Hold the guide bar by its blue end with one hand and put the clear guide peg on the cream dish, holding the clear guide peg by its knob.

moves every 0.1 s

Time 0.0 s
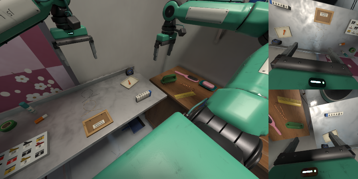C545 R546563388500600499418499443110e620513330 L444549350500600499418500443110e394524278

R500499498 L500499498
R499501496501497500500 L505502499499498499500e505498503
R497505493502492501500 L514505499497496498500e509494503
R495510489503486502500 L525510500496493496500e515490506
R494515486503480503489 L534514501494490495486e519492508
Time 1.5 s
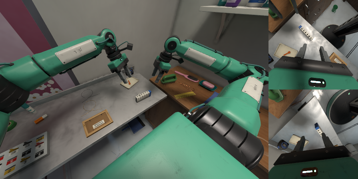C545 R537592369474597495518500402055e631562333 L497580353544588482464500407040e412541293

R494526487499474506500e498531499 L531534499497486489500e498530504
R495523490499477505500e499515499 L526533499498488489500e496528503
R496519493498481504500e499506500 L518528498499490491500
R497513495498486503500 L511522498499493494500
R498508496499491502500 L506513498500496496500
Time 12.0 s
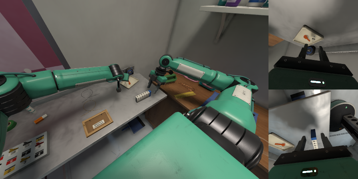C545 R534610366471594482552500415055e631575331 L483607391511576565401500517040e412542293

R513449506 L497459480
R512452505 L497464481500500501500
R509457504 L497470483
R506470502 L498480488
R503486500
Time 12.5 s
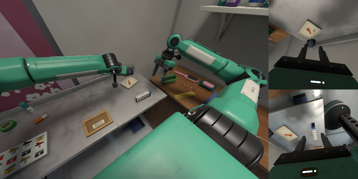C545 R539588369471594483552501415055e631565333 L482591383511575565401499517040e407530288

L500498498
hold
hold
hold
hold
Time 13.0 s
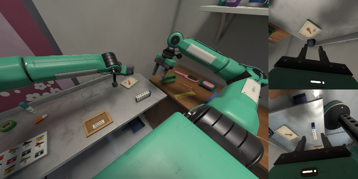C545 R540587369471594482553500415055e631565333 L482590382511576565401499517040e407530288

R500499498
hold
R500499498
hold
hold
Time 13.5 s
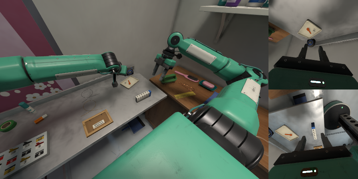C545 R540587369471594482553500415055e631565333 L482590382511576565401499517040e407530288

R500499498
done
